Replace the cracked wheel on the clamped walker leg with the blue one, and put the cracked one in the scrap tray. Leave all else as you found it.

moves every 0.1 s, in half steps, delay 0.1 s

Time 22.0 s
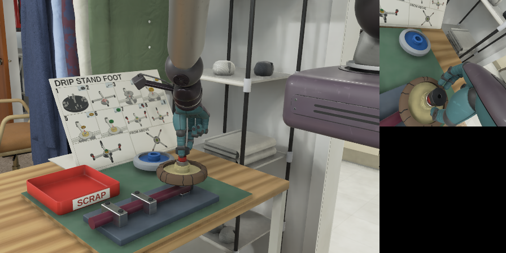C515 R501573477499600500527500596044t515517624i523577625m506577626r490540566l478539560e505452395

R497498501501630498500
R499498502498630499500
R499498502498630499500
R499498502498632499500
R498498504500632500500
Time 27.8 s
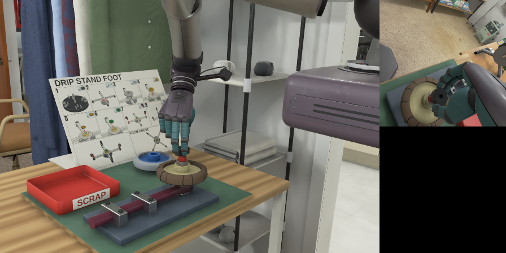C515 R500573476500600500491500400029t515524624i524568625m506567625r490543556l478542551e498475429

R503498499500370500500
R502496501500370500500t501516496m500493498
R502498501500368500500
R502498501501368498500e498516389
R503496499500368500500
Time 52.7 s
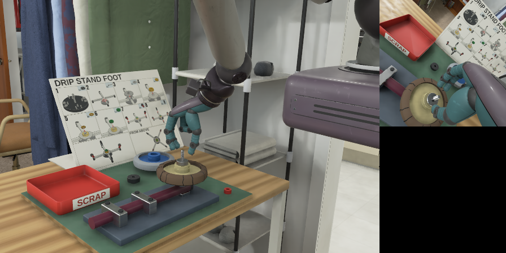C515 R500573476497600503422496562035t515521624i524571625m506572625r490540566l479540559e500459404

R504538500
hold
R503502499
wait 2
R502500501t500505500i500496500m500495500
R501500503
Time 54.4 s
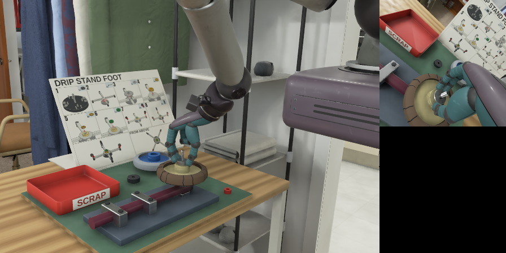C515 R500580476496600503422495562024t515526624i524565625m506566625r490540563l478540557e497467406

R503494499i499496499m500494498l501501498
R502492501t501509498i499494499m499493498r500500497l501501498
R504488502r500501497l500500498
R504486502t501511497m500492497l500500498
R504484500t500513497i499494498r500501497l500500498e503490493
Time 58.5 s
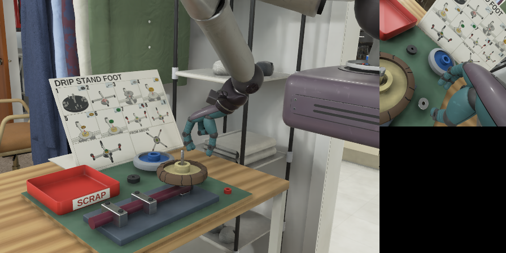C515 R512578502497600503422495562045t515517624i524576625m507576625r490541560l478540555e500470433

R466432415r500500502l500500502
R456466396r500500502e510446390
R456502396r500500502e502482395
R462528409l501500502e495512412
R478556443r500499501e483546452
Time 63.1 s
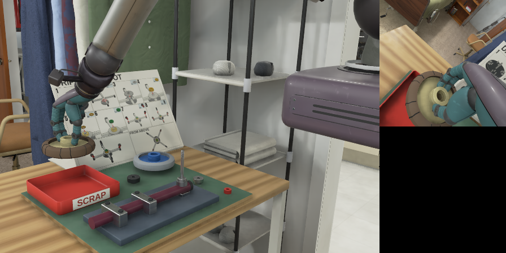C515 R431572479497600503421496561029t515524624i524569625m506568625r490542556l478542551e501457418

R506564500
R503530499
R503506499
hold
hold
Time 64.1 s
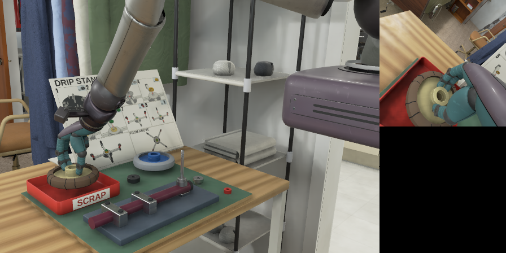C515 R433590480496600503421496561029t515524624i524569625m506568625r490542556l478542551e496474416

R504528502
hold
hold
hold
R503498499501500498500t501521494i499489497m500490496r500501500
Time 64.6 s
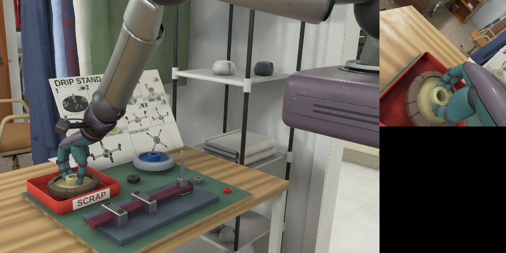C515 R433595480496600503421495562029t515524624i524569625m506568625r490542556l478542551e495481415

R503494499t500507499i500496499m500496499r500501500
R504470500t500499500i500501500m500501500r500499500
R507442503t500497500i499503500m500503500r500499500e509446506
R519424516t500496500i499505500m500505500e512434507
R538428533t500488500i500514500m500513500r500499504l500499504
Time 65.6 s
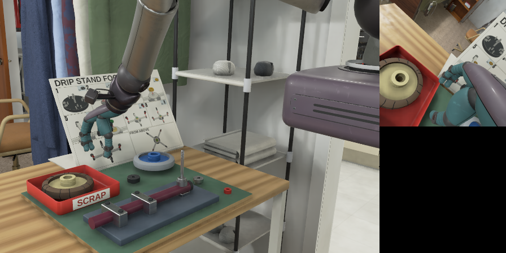C515 R447581496497600503421496561056t514511624i524582625m506582625r490540564l478540557e497469420

R590498591500502500500r500500502e507514557
R588498590e510514565
R590500593l501500501e514516571
R590504593e517522574
R584512586
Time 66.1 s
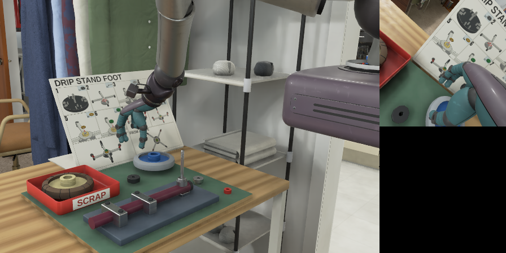C515 R467581517497600503422496562056t515511624i524582625m506582625r490540566l478539559e499473433

R566534566
R545554544
R524546521
R510524508
hold
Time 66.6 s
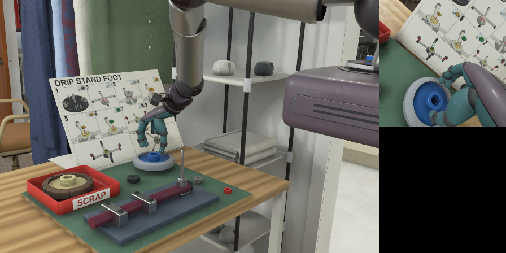C515 R478590529497600503422496562056t515511624i524582625m506582625r490540566l479540559e502481446

hold
hold
R506510502499500502500t500505500i500495500m500495500
R509522504
R509528504t500505500i500495500m500495500
R506524502t500504500i500495500m500495500e499528502
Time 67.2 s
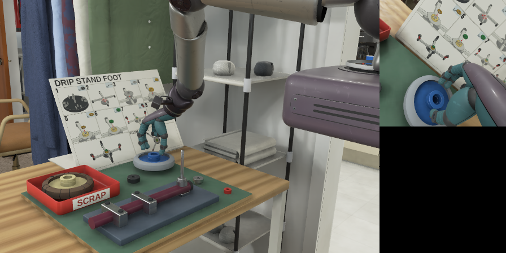C515 R478592529497600503422496562049t515515624i524579625m506579625r490540566l479540559e503483447

R503518499t500504500i500495500m500495500e499522502
R501510498t500504500i500495500m500495500
R503506499t500504500i500495500m500495500
Rt500504500i500496500m500495500
Rt500504500i500496500m500495500
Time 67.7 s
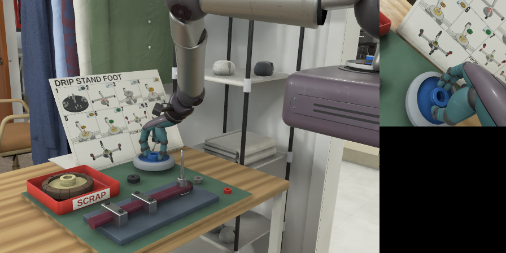C515 R479596529497600503422496562036t515520624i524571625m506571625r490540566l479540559e503486448

Rt499500500i500499500m500499500
Rt500511498i499496499m500496498r500500499l500500499
R503494499t502522494i499491497m500491496r500500497l500500497
R503478499t503529491i498487496m500487495
R503452499r500500497
R503418497i498485496m499486495r500500497l501501498e498442484
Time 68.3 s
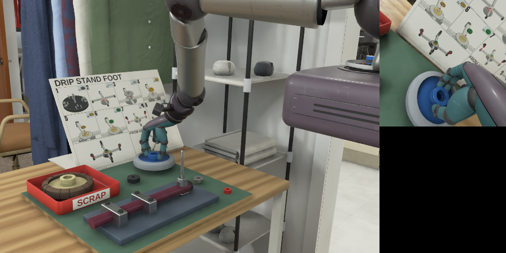C515 R479595529497600502422496562030t515524624i524569625m506568625r490540564l479540557e503486448

R508394490l501501498e498424473
R512380477r500500497l501501498
R518380460t502527491l500500498
R528390438r500501497l500500498
R536408417e507410425
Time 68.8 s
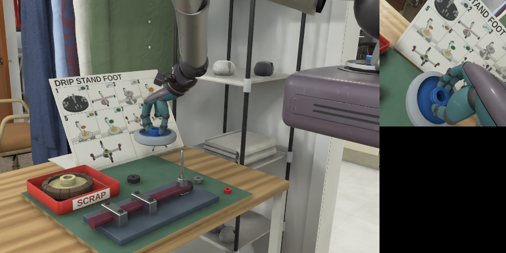C515 R480573526496600503422495562029t516524624i524569625m505568625r490540560l479541554e503468441

R543432399r500501498l500501498e506424416
R548452388e507438414
R550472382500500500500e509450415
R552486379t501527491r500501499e509462415
R552496379e509472415
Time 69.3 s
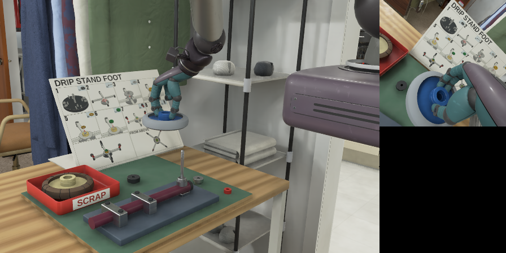C515 R489558504496600503422495562029t516524624i524569625m505568625r490541557l478541551e504450422

R553500381e510482418
R546514398e503498430
R537524420e496514446
R523522453
hold
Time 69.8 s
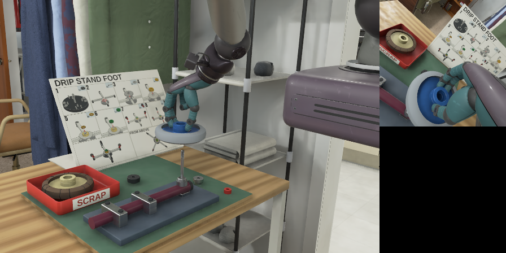C515 R499560479496600503422495562029t516524624i524569625m505568625r490542556l478542551e505448404

hold
hold
hold
hold
R503516499
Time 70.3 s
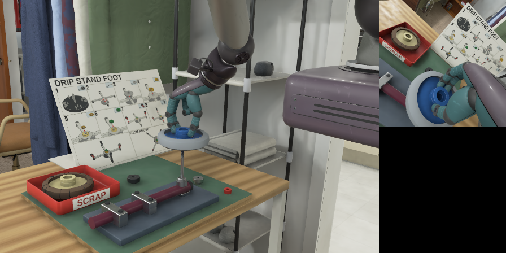C515 R500561476496600503422495562029t516524624i524569625m505568625r490542556l478542551e505449403

R502538496
R502558496
R501566498e470574509
R502570501e471578508
R504568500e475578507
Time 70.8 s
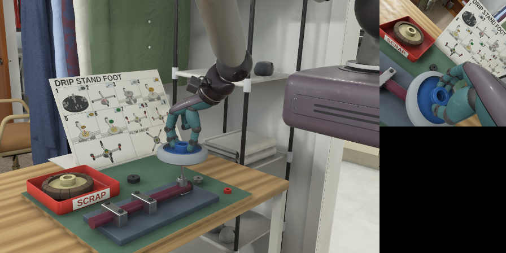C515 R500572476497600503422496562029t516524624i524569625m505568625r490542556l478542551e501458404

R504552500t500527491m501487495r499501499e484556508
R504532500e491536505
R503520499e495522502
R503514499e497518501
R503510499e497512501
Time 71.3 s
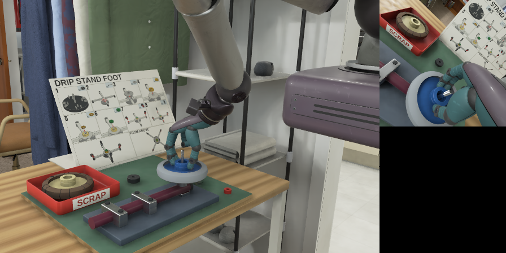C515 R500582476496600503422495562030t514524624i524568625m507568625r490543556l478542551e497470405

Re499506502
hold
hold
Rt504527491
Rt503521494i499489497m499490496
Rt501507499i500496499m500496499
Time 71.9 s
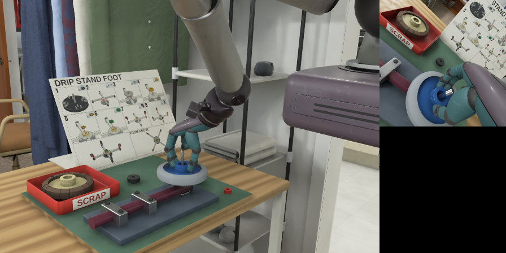C515 R500583476496600503422495562030t514524624i524568625m507568625r490543556l478542551e496471406

Rt499499500i500501500m500501500
Rt499497500i499503500m501503500
Rt500496500i499505500m500505500
Rt501491500i500510500m500510500r500498504l500500503
Rt501494500i500507500m500508500r500499504l500499503
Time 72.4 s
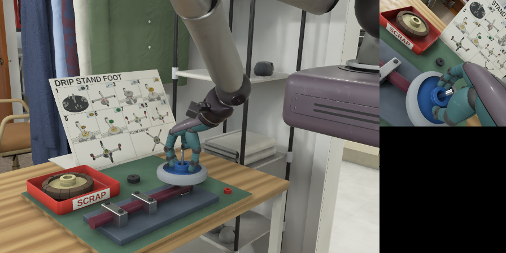C515 R500583476496600503422495562038t513519624i523573625m507573625r490543556l478542551e496471406

Rm500504500r500498507l501498506
Rt501500500
Rr500500503l500500503
R502496501r500500502l500500502
R502480501r500500502
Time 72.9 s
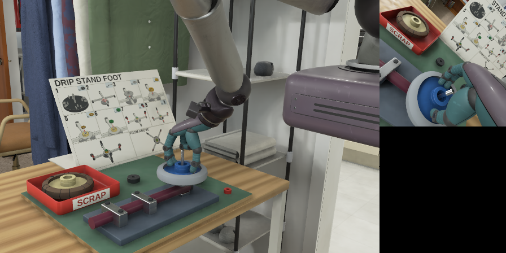C515 R500583476496600503422495562049t515515624i523579625m507579625r490541564l478540557e496471406

R504462502e510462497
R504448500r500500501l501500501e514450493
R504444500r500500501e517446490
R503444499e519444490
R505444504e521444496
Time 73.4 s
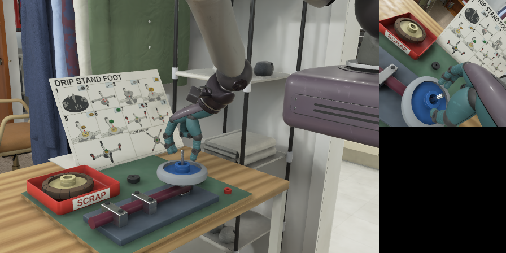C515 R500574476496600503422495562049t515515624i523579625m507579625r490541566l479540559e499463405

R516450530e516454524
R530458560e511470557
R545476592e503496592
R551498607e498524611
R549536602e491558613
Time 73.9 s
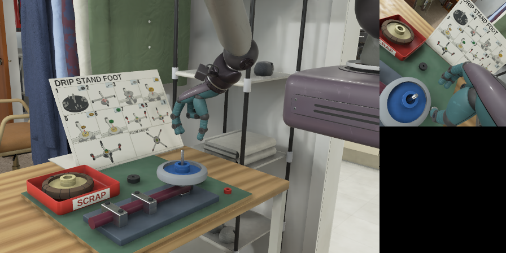C515 R505565488496600503422495562049t515515624i523579625m507579625r490541566l479540559e502455412

R541572584e489586606
R527604550e488606582
R516618524e488612556
R507614505e491606533
R503596499e495588522
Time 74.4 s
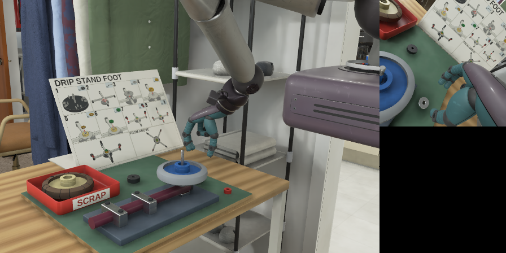C515 R512584502497600502422496562049t515515624i523579625m507579625r490541566l479540559e499473434

R503560499e499556513
Re500526504
hold
hold
hold
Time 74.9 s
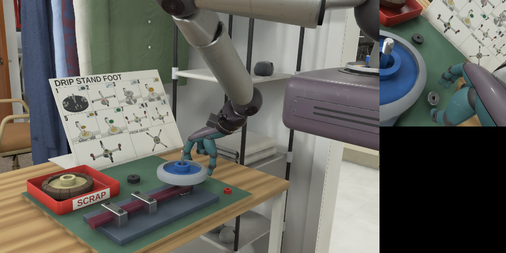C515 R512595502496600503422495562049t515515624i523579625m507579625r490541566l479540559e498484436

R499514502t500505500i500495500m500495500
R497530503
R498536504498500499500t500505500m500495500
R501532503t500504500i500496500m500495500
R504522502t500504500i500496500m500495500
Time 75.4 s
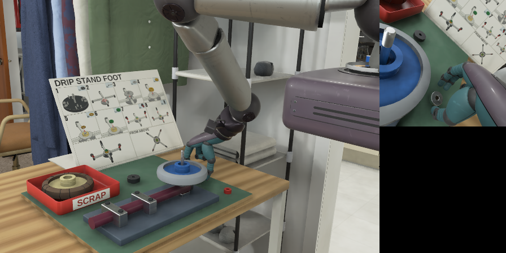C515 R511600502497600502422496562039t515520624i523574625m507573625r490541566l479540559e499487437

R503514499t500504500i500496500m500495500
Rt500504500i500496500m500495500
Rt500504500i500496500m500495500
Rt500504500i500496500m500495500
Rt500504500i500496500m500495500
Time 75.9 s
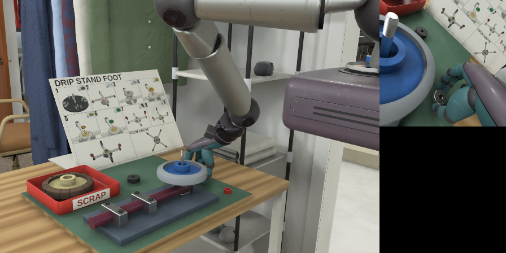C515 R511602502497600502422496562026t515525624i523567625m507566625r490541566l479540559e499490438

Rt500499500i500496500m500500499
R502496501i500496500m500501499
R502478501t500502499i500501500m500498499e499492493
R502454501t500509498i500499499m500495499r500500499
R503420499t501513498i499497499m499493499r500500497l500500497
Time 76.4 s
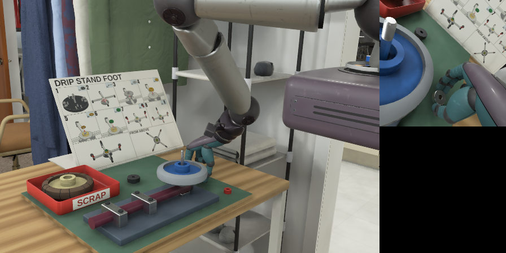C515 R511600502497600502422496562024t515525624i524564625m507564625r490541566l479540559e499489438

R503394499t500509498m499495498e503412482
R504372502t500509498m500494498r500500497e508392475
R500366496t500510498i500496499r500500497l501501498e514386465
R492378473t500512498i500495499m500494498l501501498e516390446
R479402442t501513497m499493498r500500497l501501498e515402420
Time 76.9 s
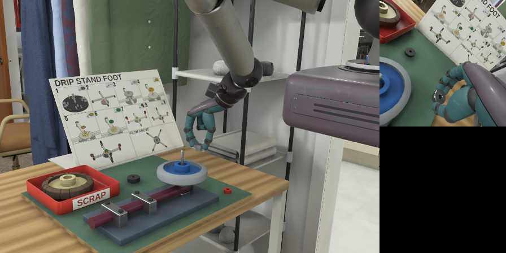C515 R511575502497600502422496562022t515527624i524564625m507564625r490540562l479540556e499469432

R464440408t501514496i499494498m499492497l500500498e510428396
R455476389r500501497l500500498e506454384
R458508392l500500498e502486395
R465524412r500501498l500501498
R481522447
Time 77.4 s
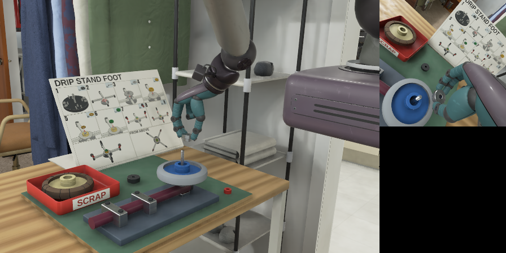C515 R502566481497600502422496562021t515527624i524564625m506563625r490541558l478541552e502454410

Rr500501498l500501499
hold
hold
hold
R502500501
R504502502501500503500
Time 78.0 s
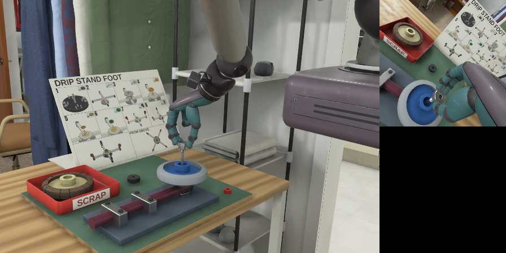C515 R500568476497600502422496562021t515527624i524564625m506563625r490542556l478542551e502456404

R504504502
R504508502
R502508501
R502508501
R502508501
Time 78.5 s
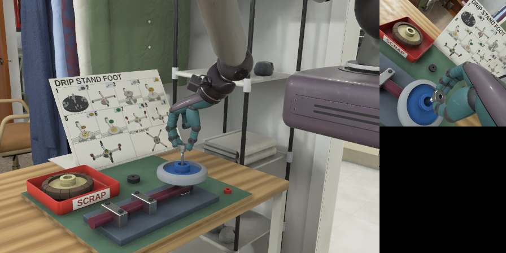C515 R500570477496600503422495562021t515527624i524563625m506563625r490542556l478542551e501458405

R502506501
R502504501
hold
hold
hold
R504512500
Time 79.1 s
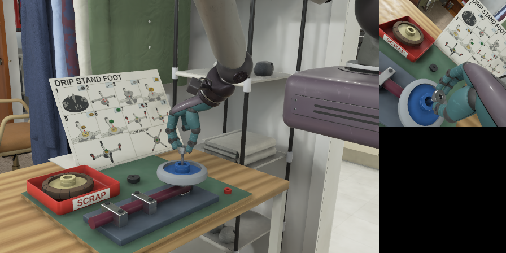C515 R500571477496600503422495562021t515527624i524563625m506563625r490542556l478542551e500459405

R504524500
R504534502
R504534502500496500500t499514497m500492497r500501500e486542503
R504526502500478500500
R504516502500454500500
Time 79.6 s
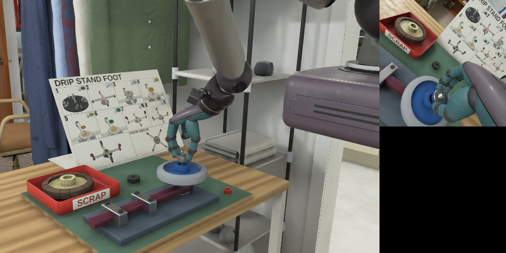C515 R500577477496600502421495561021t516527624i524563625m506562625r490543556l478542551e498464406

R504508502500432500500e489544554
R506504502500422500500e490548556
R506502502500440500500
hold
hold
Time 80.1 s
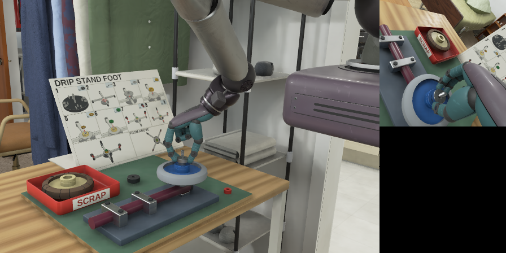C515 R500579477496600501402496519021t516527625i524564625m506562625r490543556l478542551e496474415

hold
hold
Rt498511497i499495499m500495498
Rt499504499i500498499m500498499
Rt500499500i500501500m500501500
Rt500497500i500503500m500503500
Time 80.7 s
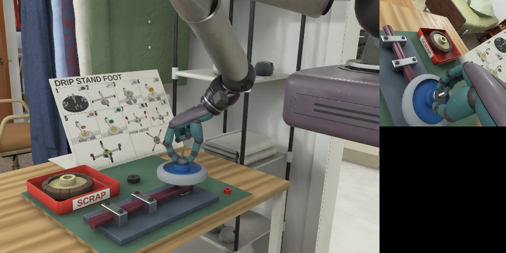C515 R500579477495600501402495517022t516527625i524564625m506563625r490543556l478542551e496474416

Rt500496500i500504500m500504500
R503500499
hold
Rt499500500m500502500r500498504l500500502
R503496499t499501500m500502500r500499504l501498505
R503482497r500497504l500499503
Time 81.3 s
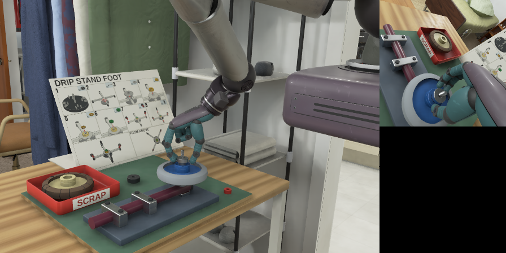C515 R501579477496600501402496518030t516523625i524569625m506567625r490542557l478542552e496474416

R506470496r500499505l501498505
R506474496r500499505
Rr500501503
R504496500r500500502l500500502
hold
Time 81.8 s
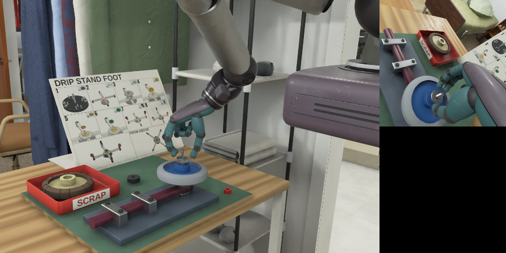C515 R501575476496600501402496518030t515524625i524569625m506569625r490540564l479539558e496471415

Rr500500501
Rt500506499i499495500m500495500
Ri499490500m500490500
Rt500505500m500495500
Rt500503500i500496500m500495500
Rt500503500i500498500
